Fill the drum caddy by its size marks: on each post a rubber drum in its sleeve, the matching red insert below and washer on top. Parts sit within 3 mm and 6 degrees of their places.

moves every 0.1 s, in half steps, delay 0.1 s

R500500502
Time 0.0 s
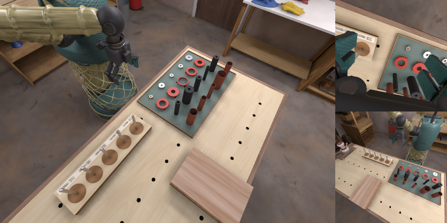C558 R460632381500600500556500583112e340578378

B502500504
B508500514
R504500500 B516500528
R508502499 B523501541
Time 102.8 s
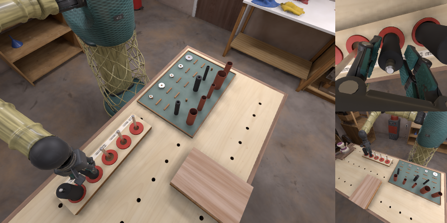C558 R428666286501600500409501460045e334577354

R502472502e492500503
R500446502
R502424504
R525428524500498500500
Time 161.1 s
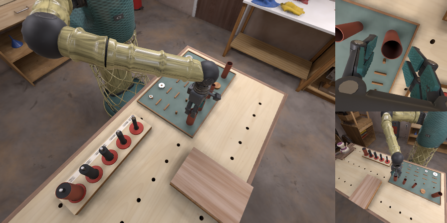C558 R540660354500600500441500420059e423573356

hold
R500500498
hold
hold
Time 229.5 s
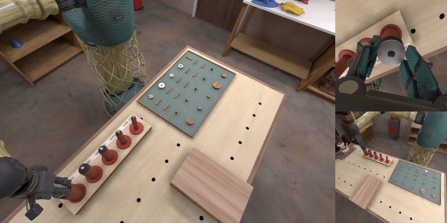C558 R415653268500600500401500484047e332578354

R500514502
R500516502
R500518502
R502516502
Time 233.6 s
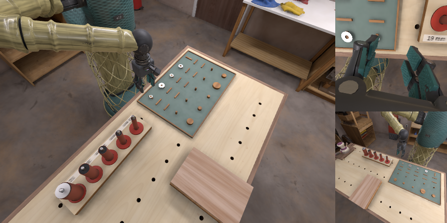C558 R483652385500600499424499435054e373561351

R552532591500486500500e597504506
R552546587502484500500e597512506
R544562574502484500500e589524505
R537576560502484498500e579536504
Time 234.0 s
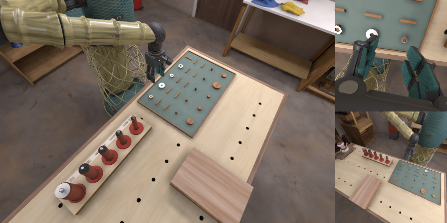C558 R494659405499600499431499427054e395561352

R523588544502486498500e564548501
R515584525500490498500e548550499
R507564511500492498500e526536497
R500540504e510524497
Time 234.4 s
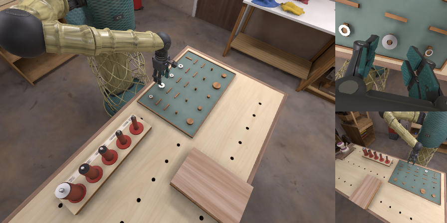C558 R500677415500600500439499421054e410570353

R498518502
R500504500
hold
hold
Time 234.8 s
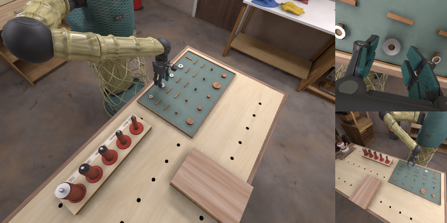C558 R501682416500600500441500420054e412574352

hold
hold
R500500498
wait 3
R500506500
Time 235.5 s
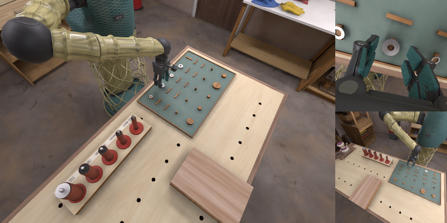C558 R501682415500600500441500420054e412574352

R500514500
R502522502
R502528502
R500524500
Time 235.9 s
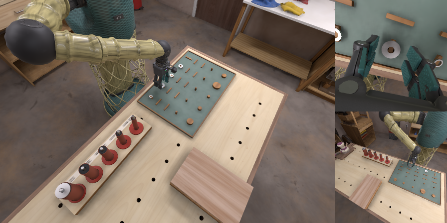C558 R501686415500600500441500419054e413575352

R500516500e502516498
hold
hold
hold
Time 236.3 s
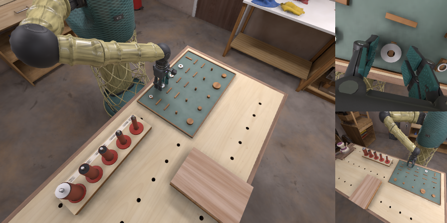C558 R501689415500600500441500420054e414578352

R500500500500500502460
R500500500500500502460
R500500500500500500460
R500500500500500500465
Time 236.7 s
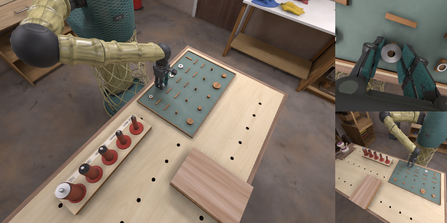C558 R501689415499600500441499420034e414578352

hold
hold
R500496502
R500490502
R500480500
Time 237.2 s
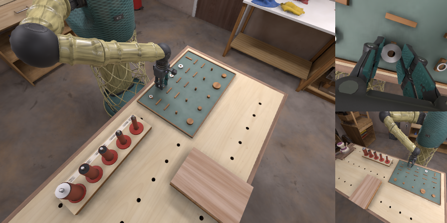C558 R501689415499600500441499420033e414578352

R500470500
R500468500
R500478502e490492497
R500486502
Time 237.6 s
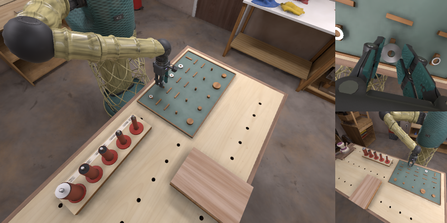C558 R501683415500600500441500420033e413573353

hold
hold
hold
hold
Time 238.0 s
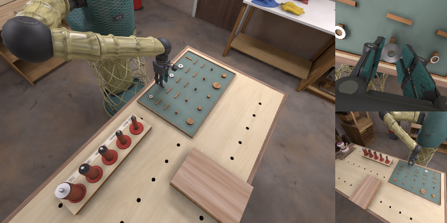C558 R501681415499600500441499420033e412573352

R500486500
R500470496500502500500
R495446488500504500500e470472497
R485430475500508500500e453466497
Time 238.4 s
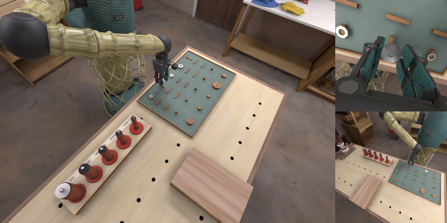C558 R501677414499600500440500420033e411571353

R473426453500510500500e429462494
R463432436500510500500e415470493
R455446422500512500500e407480492
R453464415500512502500e407492492
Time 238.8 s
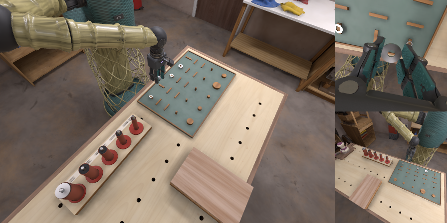C558 R494661403501600500434500425033e396564351

R450476409500510502500e407500494
R450480409500508500500e411504497
R448482409498508500500e413506499
R446484409498510502500e416508501
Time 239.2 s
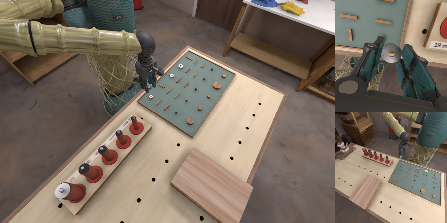C558 R483656383501600501429501430033e374563350

R448484407498510502500e422510504
R450484407498510500500e426512506
R450484407498508500500e430510507
R448482409500508502500e437510509
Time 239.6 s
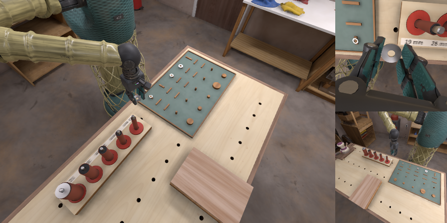C558 R471652362501600500424500436033e356566351

R448484409500510502500e443510510
R450484409498510500500e447508512
R452482409498508500500e453508511
R450482409498508500500e459508510
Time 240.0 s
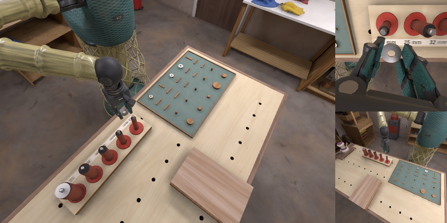C558 R459648341500600501419501441033e343568353

R450484409498508502500e465510508
R450484409498510502500e469510507
R450482409498510500500e473508507
R450482409498508500500e477506507
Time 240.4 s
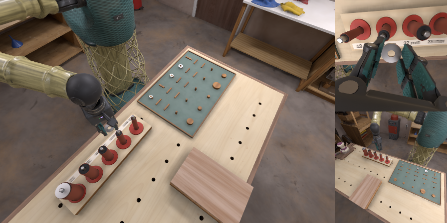C558 R448645321500600501415500447033e334571355

R450482411498508500500e483504506
R450484411498510500500e488506503
R450492409498510502500e494508501
R452506413498510502500
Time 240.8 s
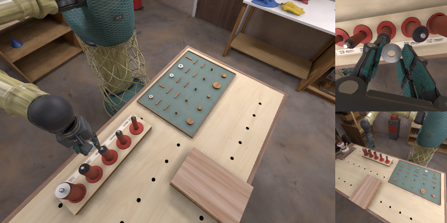C558 R436641300501600501412501453033e330572356

R463526434498510500500
R477540456498508500500
R490538479498506500500
R499526494
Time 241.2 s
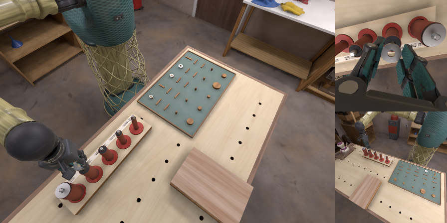C558 R428648287500600501409501459033e330575355

R502516500
R502508502
hold
hold
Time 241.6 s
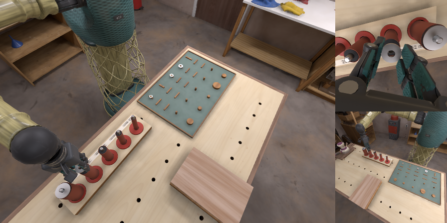C558 R428651286500600500409500459033e331576355

hold
hold
hold
R500498504
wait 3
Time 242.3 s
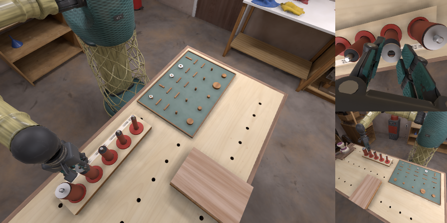C558 R428651286501600500409501459033e331576355

R502504504498502500500
R502510504
R502512502
R502512502
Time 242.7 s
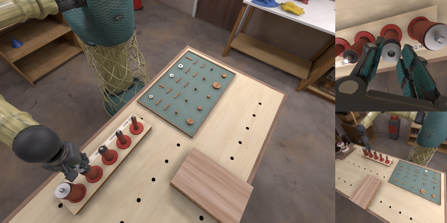C558 R428653287500600499408500460033e331576355

R502516502
R500518502e500510498
R500518502e500510498
R500514502e502506498
